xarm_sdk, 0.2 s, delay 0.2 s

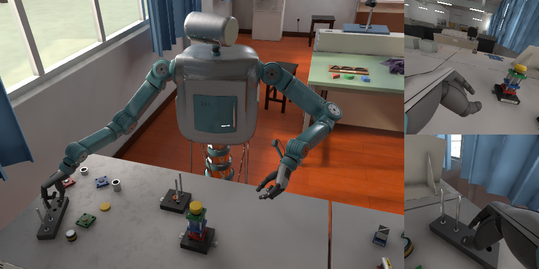R 610 -584 864, 49 14 -86, 34 -94 3, 13, tips 15 27 125, 15 66 125, 7 43 74. L 521 215 934, 19 -76 -62, -97 -25 0, 11, tips 15 -28 124, 15 -66 125, 6 -44 74. Base. Camera 1407 166 1770, -82 -15 -55, -16 99 -4
right.set_servo_cartesian([609.7, -584.0, 863.6, 177.8, -30.3, 20.8])
right.set_gripper_position(114)
right.move_thumb(15.3, 27.0, 124.7)
right.move_index(14.9, 66.2, 125.3)
right.move_middle(6.7, 43.4, 74.5)
left.set_servo_cartesian([520.7, 214.8, 934.1, 179.6, -51.5, -75.1])
left.set_gripper_position(102)
left.move_thumb(15.4, -28.4, 123.8)
left.move_index(14.8, -66.2, 125.0)
left.move_middle(6.2, -43.6, 73.8)
base.move(0.0, 0.0, 0.0)

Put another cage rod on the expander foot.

right.set_servo_cartesian([619.3, -596.4, 861.7, 177.3, -28.5, 21.3])
right.move_thumb(15.4, 26.7, 124.8)
right.move_index(14.7, 66.4, 125.3)
right.move_middle(6.6, 43.4, 74.5)
left.set_servo_cartesian([520.5, 214.8, 934.1, 179.6, -51.6, -75.2])
left.set_gripper_position(105)
left.move_thumb(15.2, -28.3, 123.8)
left.move_index(14.6, -65.8, 124.9)
left.move_middle(6.6, -43.7, 73.6)
base.move(0.1, 0.1, 0.0)
